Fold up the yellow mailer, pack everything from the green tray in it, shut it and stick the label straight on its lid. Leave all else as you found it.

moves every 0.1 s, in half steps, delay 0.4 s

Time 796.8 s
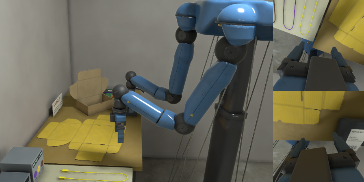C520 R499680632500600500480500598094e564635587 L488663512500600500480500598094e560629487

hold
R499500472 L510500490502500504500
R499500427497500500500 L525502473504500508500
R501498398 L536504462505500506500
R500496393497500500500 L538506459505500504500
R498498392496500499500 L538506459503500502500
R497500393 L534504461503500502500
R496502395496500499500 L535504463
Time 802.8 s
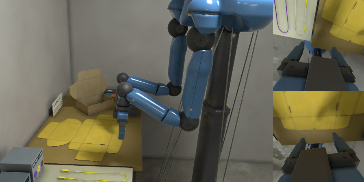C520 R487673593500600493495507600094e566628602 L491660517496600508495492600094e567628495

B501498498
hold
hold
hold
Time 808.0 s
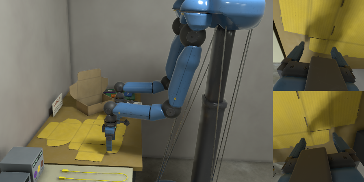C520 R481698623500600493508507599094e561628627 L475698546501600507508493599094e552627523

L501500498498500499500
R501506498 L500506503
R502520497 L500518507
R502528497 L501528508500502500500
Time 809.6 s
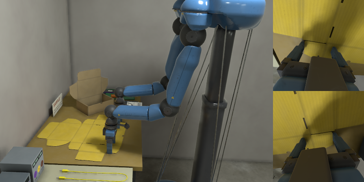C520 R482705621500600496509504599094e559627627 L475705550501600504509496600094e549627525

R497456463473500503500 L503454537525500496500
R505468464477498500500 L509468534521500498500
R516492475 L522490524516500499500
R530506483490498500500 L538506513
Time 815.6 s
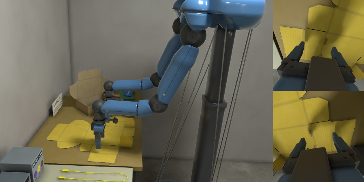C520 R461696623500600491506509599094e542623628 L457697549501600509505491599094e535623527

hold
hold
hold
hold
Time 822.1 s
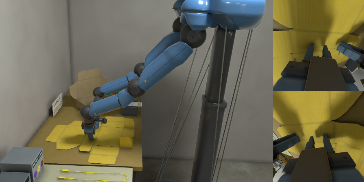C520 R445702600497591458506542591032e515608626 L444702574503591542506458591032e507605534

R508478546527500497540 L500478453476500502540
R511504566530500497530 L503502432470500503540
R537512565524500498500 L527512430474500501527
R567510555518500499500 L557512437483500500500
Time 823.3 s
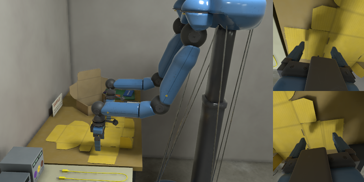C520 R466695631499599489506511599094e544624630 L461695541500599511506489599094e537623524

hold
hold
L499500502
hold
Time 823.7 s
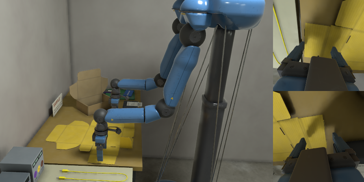C520 R473699646500600493507507600094e550625632 L465699526501600508506492600094e544626520

R484500491 L487498510
R449496465494500501500 L455496537504500501500
R419494445490500500500 L429496559510500500500
R407496438490498500500 L418496566511500498500
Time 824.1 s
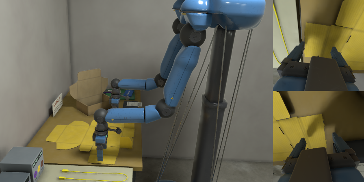C520 R473699646500600493507507600094e550625632 L465699526501600507506493600094e544626520

R411502442487498500500 L423502563511500498500
R431516451483500502500 L440516550516500499500
R450524463480500503500 L459524539518500499500
R473516473 L479516529513498500500
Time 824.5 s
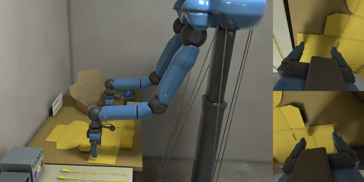C520 R461698637500599489506511599094e540622633 L454698535501599512506488599094e534622522

R492504484496500502500 L495504526
R501504486 L504502528
R501504486 L504504525502502501500
R500502483 L501504518
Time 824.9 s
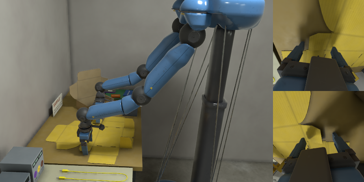C520 R446702627500597477506523597094e521612633 L442702545502597523506477597094e515612525

R500498480496500499500
R498474479487500500500
R498444479479500502480
R500436473474500501500
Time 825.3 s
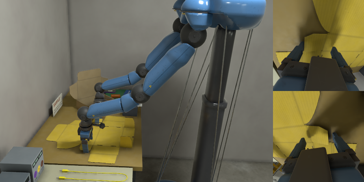C520 R446702623499597477505523597094e519610631 L442702551501597523506477597094e513611527

R498442466476500502460
R497460460484500501500
R497480458494500498460
R496500455498500499460
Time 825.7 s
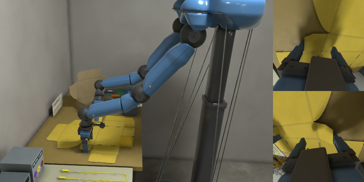C520 R446694619498594466505534594094e522612632 L442702551501597523505477597094e513611527

R496516452500500500471
R497538458
R496552465
R498552479
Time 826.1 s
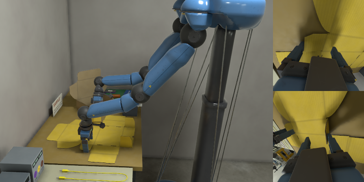C520 R445687610498591458505542591054e524614631 L442702551501597523506477597094e513611527

R499544492
R498534499
R497524500
R499518502
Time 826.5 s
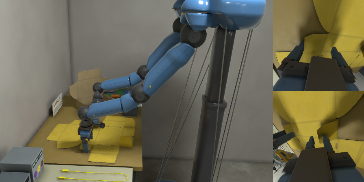C520 R445696601498591458505542591032e520612627 L442702551501597523506477597094e513611527

R502522501500500503500
R502522501 L498504509
R502522501 L496502515
L497492518504500498500
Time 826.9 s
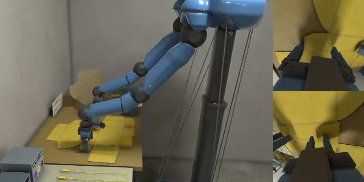C520 R445701600498591458505542591031e513606626 L442702551501597523506477597094e512610527

L498478519510500497500
L499468522517500498500
L498462526520500497480
L498458533522500497500
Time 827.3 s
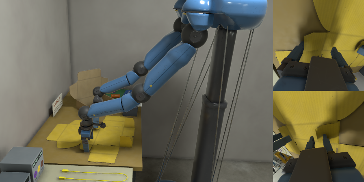C520 R445701600497591459505541591031e513606626 L443701551501597523506477597094e513610528

L496452539522500497460
L497464540514500498500
L498482543506500499460
L497502548503500500460
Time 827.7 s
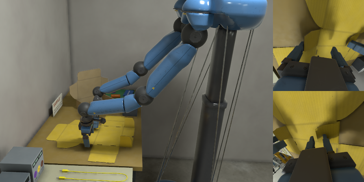C520 R444701601497591459505542591031e513606626 L443692557502593536506464593094e517614526

L497518550501500498470
L498540543
L497556535
L496556522
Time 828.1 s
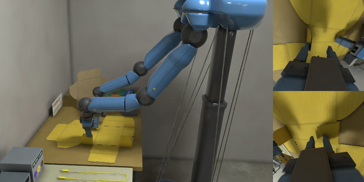C520 R444701600497591459505542591031e513606626 L444686565502591542505458591055e518614527

R503522500 L494548511
L495536504
L494526501
L494516501
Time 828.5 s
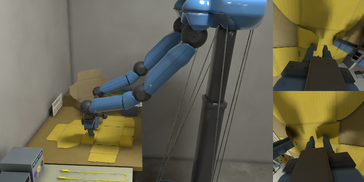C520 R444701601497591458505542591031e513606626 L444695573503591542505458591032e514611532

hold
hold
R502496504501500498515 L494492495497500500514
R502470507 L494470491
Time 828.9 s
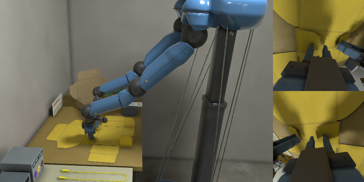C520 R444701600497591459505542591031e513606626 L444701574503591542505458591032e507605534

R502454514504500498538 L495456486494500501538
R505448524514500498500 L500452477486500502500
R510464540523500500537 L504466461478500503540
R513492560528500499500 L505492439472500501528
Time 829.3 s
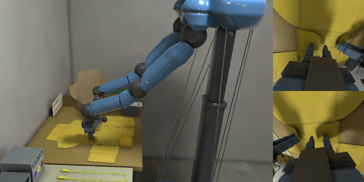C520 R445700601497591459505541591033e516608626 L444699573503591541505459591032e509607533

R525510566528500499510 L518510429472500501516
R553514559521500498500 L545514433479500502500
R572512554514500498500 L567512437486500499500
R575510556510500500500 L567510433490500500500
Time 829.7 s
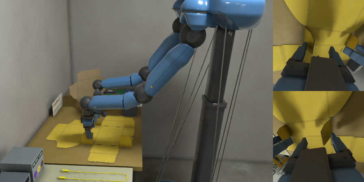C520 R446691608498596471505529596091e523614626 L443691567501596529506471596085e517613532

R568512566508500499500 L558512426492500501500
R554516578508500499500 L542518417492500501500
R542520584508500499500 L531522411493500500500
R538522586508500499500 L527522410493500500500
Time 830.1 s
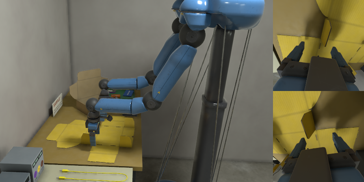C520 R457694622499599485506515599094e535620628 L454694552501599515506485599094e528620528

R530518567 L522516430493500500500
R518508533503500500500 L512508464
hold
hold
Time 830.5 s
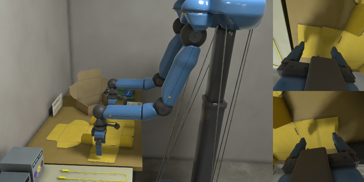C520 R469697639499600491506509599094e546624631 L463697533501600509506491599094e540625522

hold
hold
R500514497 L499512502
R500528493 L499526504
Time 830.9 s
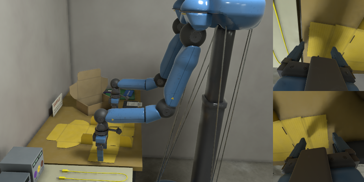C520 R472699646500600493506507600094e549625633 L466699526501600507506493600094e544626520

R502532491 L498532506500502500500
R500528493 L498528506
R498516489 L498516509
R500514483 L501512516
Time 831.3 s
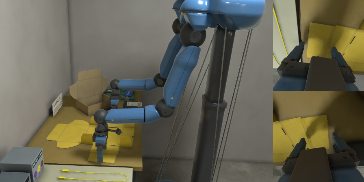C520 R472701645500600493506507600094e549625633 L465701526501600506506494600094e543625520

R498512479 L502510521
R498508479 L500508520
R500504483 L501502516
R501496486 L500496513
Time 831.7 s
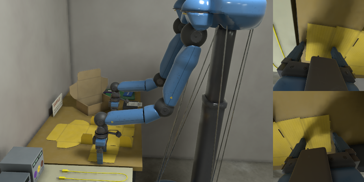C520 R472705644499600495506505600094e548624632 L465705527500600505506495600094e541625521

R499486484489500502500 L500484513513502500500
R500474483484500501500 L502472517516500499500
R502464481480500500500 L504464521518500499500
R502460474476500502500 L505458526524502498500
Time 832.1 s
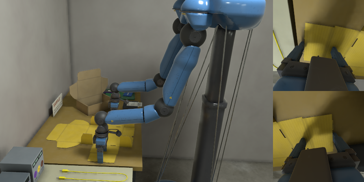C520 R472705643500600496506504600094e548625632 L465705529500600503506497600094e542625521

R501458466476498502500 L505456534527502497500
R500460463474498501500 L504460535524500498500
R503482490 L503482510518500499500
R503512522 L500510477
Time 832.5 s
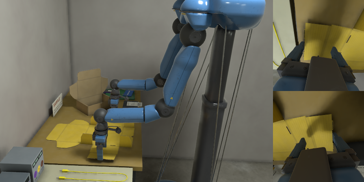C520 R472698642499599489507511599094e549625632 L465698529501599511506489599094e543625521

R503548537 L496546462
R503570532 L498568466
R503548520 L502550481
R502514507 L502516494500500500500
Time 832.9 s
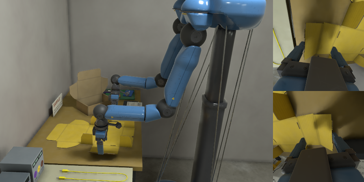C520 R472692640499598478506522597094e550625633 L465692531501598522506478597094e544626520

hold
hold
R499502484 L501502518
R498502469 L502496534503500500500
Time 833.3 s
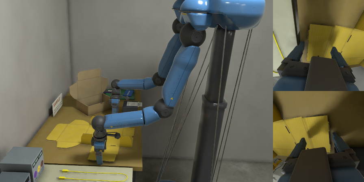C520 R472702646499597476506524597094e547624636 L465702526502597524506476597094e541625518

R499502474 L503468537513500500500
L501440528523500500480
L506436539530500497500
L505446544525500496460
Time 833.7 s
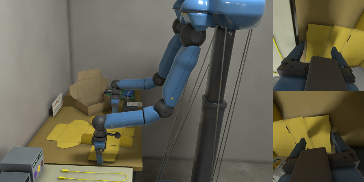C520 R472702644499597477506523597094e547624635 L465702528502597524506476597094e541625518

L503466540508500499500
L503492530492502501460
L501516516482500501464
L500532500480500500460
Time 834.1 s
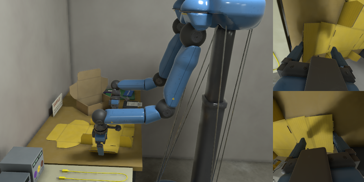C520 R472702642498597478506523597094e548624634 L466690535502593538506462592092e543625518

L498536476484500501460
L497532458490500500500
L498520469
L500512493500500500500
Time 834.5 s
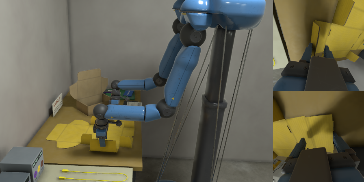C520 R472702642498597477506523597094e548624634 L466691539502596529506471596027e544626520

hold
R500496493496500499500
R498468486484500501500
R498440476474500501480
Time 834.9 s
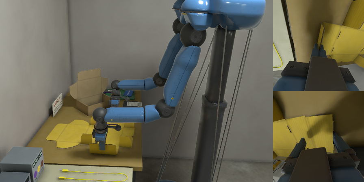C520 R472702642498597478506522597094e548624634 L465695533502597524506476597006e543625520

R497436463472500501500
R498446456477500500460
R497468460493498500500
R497492470508498499460
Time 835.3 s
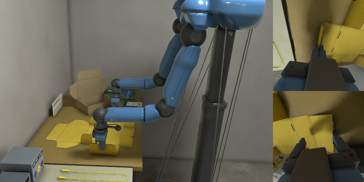C520 R472697641498596471506529596094e548625635 L465695533502597524506476597006e543625520

R496516485517500498460 L503510502
R498532499518500499460
R502536524516500499460
R503532542511500498468
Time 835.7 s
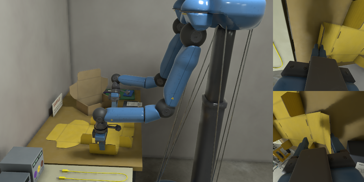C520 R472688633498593463506538593068e549625634 L465695533502597524506476597006e543625519

R502522531
R500510510
hold
R499502502
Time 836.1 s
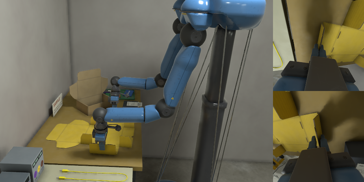C520 R472694636498597475506525597011e550625632 L465695533502597524506476597006e543625519

hold
hold
R500486500 L503488502
R498468496503498500500 L502468507
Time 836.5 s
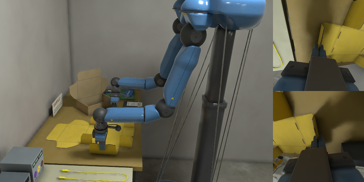C520 R472696638499597475507525597006e549625633 L465695533501597524506476597006e543625519

R497448480508500499500 L501444518493500500500
R499436464516500499500 L504434535484500501500
R498436446523500500500 L505436554476500502500
R497446430527500497500 L506444569472500501500
R494460418530498497500 L505458584469502502500
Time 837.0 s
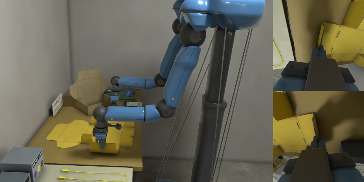C520 R472692638499597476506524597006e550625633 L465692533501597524506476597006e544626520

R492474414531498498500 L506474586470502503500
R495488444518498499500 L504488558484500501500
R498500486500500500500 L501498516
R502508531482500501500 L497506468517500498500
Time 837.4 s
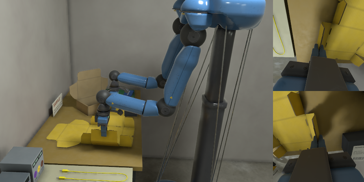C520 R472679628500600494507506600006e551626628 L466678544500600506506494600006e544626524

R505516564469500502500 L496514435532500497500
R507530575463500503500 L497528423537500497500
R507536568466500502524 L494536431532500497524
R503526540479500502500 L495526459520500497500
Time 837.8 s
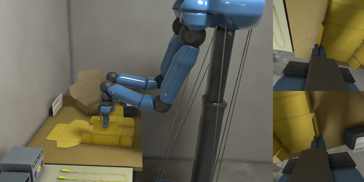C520 R470675616501600509507491599006e549625624 L467675556499600491506509599006e541624530

R499510514
L501500498500500500500
hold
hold
